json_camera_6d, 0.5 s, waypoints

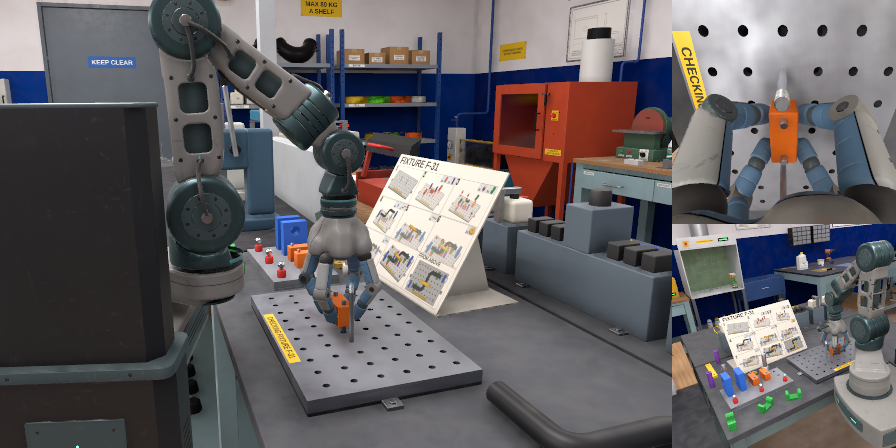R 7 140 935, 1 98 22, 89 9 -44, 40, tips 0 -29 156, 29 0 157, 0 29 157, -29 0 157. Base. Camera 401, -1 -98 -22
{"arm": {"position": [0.007, 0.140, 0.935], "rotation": [0.450, -0.200, 0.870, 0.893, 0.087, -0.442], "gripper": 0.040, "thumb": [0.000, -0.029, 0.156], "index": [0.029, 0.000, 0.157], "middle": [0.000, 0.029, 0.157], "ring": [-0.029, 0.000, 0.157]}, "base": [0.000, 0.000, 0.000]}

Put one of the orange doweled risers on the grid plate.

{"arm": {"position": [0.007, 0.151, 0.938], "rotation": [0.449, -0.193, 0.872, 0.893, 0.091, -0.440], "gripper": 0.025, "thumb": [0.000, -0.017, 0.151], "index": [0.008, 0.000, 0.147], "middle": [0.000, 0.008, 0.147], "ring": [-0.008, 0.000, 0.147]}, "base": [0.000, 0.000, 0.000]}
